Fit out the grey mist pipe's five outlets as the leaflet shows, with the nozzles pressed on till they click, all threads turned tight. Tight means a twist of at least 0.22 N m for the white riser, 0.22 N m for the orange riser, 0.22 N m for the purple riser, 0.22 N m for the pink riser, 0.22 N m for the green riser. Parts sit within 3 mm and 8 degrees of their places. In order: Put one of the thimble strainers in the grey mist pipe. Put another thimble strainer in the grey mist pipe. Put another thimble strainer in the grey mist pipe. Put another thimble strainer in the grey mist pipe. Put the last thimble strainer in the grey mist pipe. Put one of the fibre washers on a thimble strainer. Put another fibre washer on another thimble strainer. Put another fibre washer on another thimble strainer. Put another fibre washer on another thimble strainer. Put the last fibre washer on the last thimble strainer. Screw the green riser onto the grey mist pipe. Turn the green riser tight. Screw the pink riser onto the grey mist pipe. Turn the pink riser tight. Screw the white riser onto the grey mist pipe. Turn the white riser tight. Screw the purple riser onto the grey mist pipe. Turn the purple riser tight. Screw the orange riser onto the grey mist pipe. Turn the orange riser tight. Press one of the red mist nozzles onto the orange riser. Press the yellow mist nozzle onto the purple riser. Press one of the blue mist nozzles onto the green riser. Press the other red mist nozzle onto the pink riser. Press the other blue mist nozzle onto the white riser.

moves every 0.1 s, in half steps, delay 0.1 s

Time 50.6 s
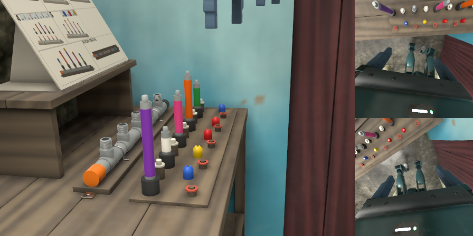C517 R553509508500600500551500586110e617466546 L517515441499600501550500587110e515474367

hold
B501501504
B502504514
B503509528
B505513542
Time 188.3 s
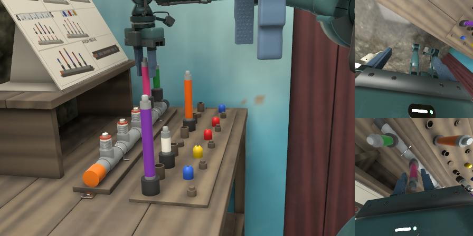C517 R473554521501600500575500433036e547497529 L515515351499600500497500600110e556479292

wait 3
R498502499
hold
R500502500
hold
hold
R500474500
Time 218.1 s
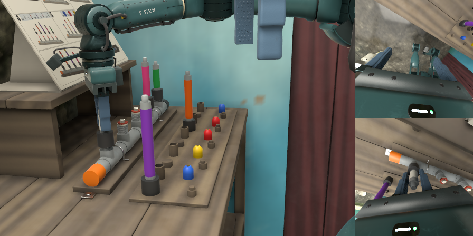C517 R455567448500600500466500594029e518504488 L515515351499600500497500600110e556479292

hold
hold
hold
R500500500500508500500
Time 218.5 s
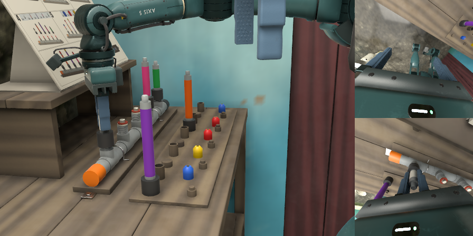C517 R455567448501600500466500594019e518504488 L515515351499600500497500600110e556479292

R500500500500542500500
R500500500500576500500
R500500500500592500500
R500500500500594500500
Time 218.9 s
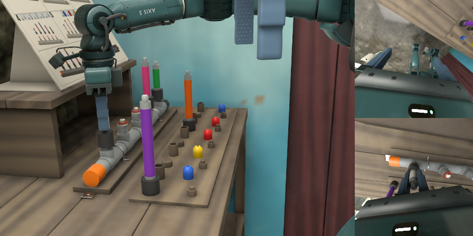C517 R455567448500600500496500600019e518504488 L515515351499600500497500600110e556479292

R500500500500594500500
R500500500500596500500
R500500500500596500500e499490496
R500500500500594500500
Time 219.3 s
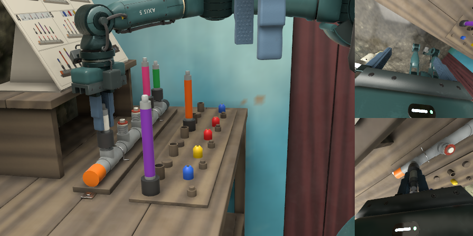C517 R455567448500600500563500578019e518504488 L515515351499600500497500600110e556479292

R500500500500596500500
R502500500500594498500
R500500500500580498500
R500500500500564498500
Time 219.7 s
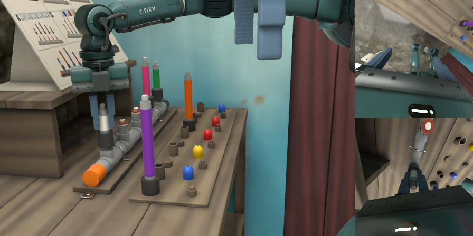C517 R455567448500600500598500518019e518502488 L515515351499600500497500600110e556479292

R500500500500550500500
R500500500500540500500
R500500500500524500500
hold
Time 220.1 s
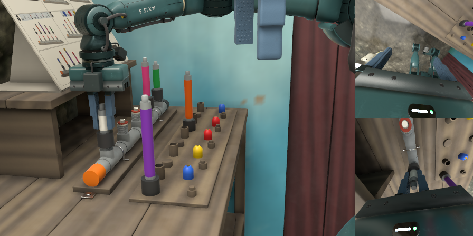C517 R455567448500600500598500480019e518502488 L515515351499600500497500600110e556479292

hold
R500500500500502500517
hold
hold
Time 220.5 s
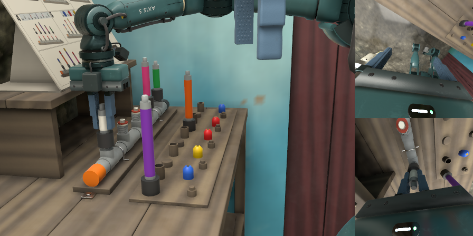C517 R455567448500600500597500476024e518502488 L515515351499600500497500600110e556479292

hold
hold
hold
R500476500
R502452500
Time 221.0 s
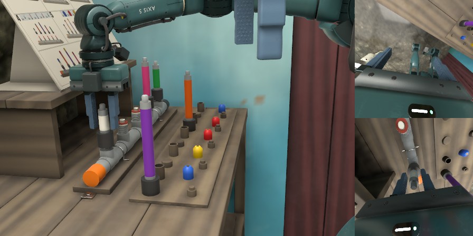C517 R455567448500600500597500476036e518502488 L515515351499600500497500600110e556479292

R502434500
R503426497500496500500
R515426484500486500500
R528434470500478500500
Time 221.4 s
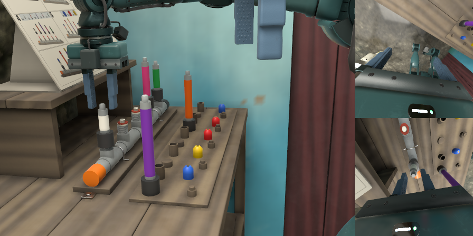C517 R456554447500600500597500477036e519496488 L515515351499600500497500600110e556479292

R538444462500472500500
R543454456500468498500e507466496
R542462454500468498500
R544468452500468500500
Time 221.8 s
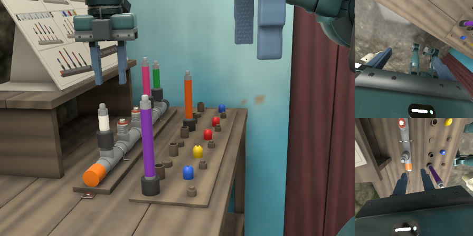C517 R463541439500600500600500497036e520488488 L515515351499600500497500600110e556479292

R547478449500466500500
R549486449500468500500
R547504449500472500500
R542520454500476498500
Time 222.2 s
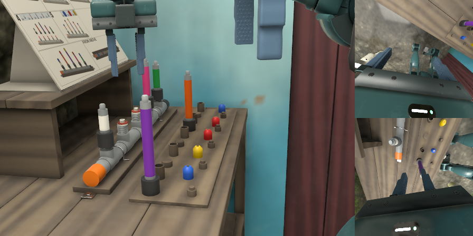C517 R473536428500600500598500522036e521484486 L515515351499600500497500600110e556479292

R528530470500484498500
R511530487500492500500
R503518497
R500506500
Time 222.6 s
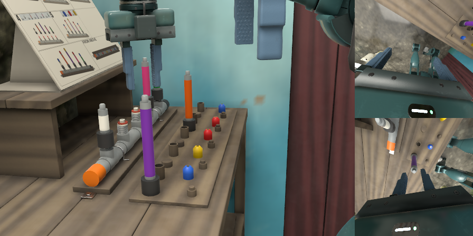C517 R480541422500600500594500534036e520486485 L515515351499600500497500600110e556479292

R500502500
R500502500
hold
hold
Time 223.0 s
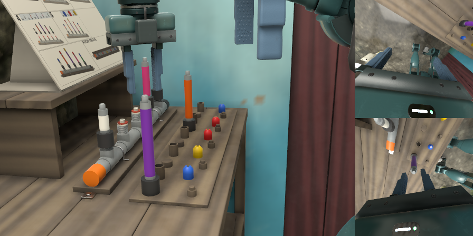C517 R480542422500600500594499534036e520487485 L515515351499600500497500600110e556479292

R500524500
R500546500
R500556500
R500552500
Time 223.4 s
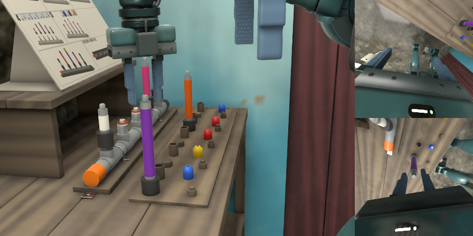C517 R480548422500600500594499534036e519489485 L515515351499600500497500600110e556479292

R500540500
R500526500
R500512500
hold
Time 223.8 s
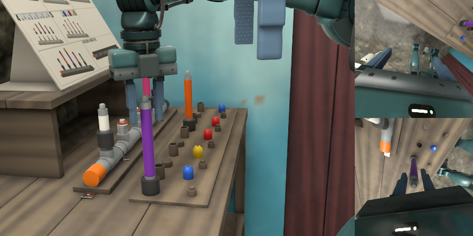C517 R480556422501600500594499534036e518493485 L515515351499600500497500600110e556479292

hold
R500500500500500500464
hold
hold
hold
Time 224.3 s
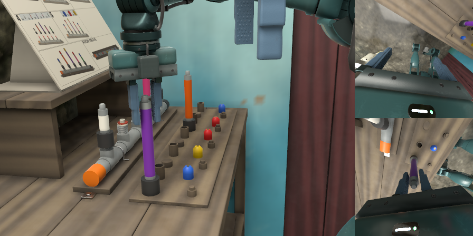C517 R480556422500600500594499534023e518493485 L515515351499600500497500600110e556479292

hold
hold
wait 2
R499482502500498500500
R498464509500496500500
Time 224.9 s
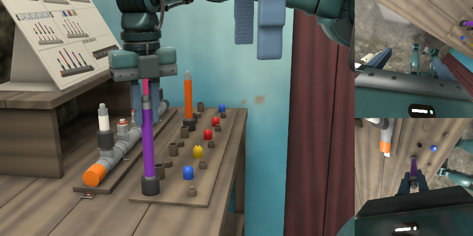C517 R480556422501600501594499535019e518493485 L515515351499600500497500600110e556479292

R494452533500488500500
R490448558500478500500
R489452573500472500500
R486456578500468500500e525482549
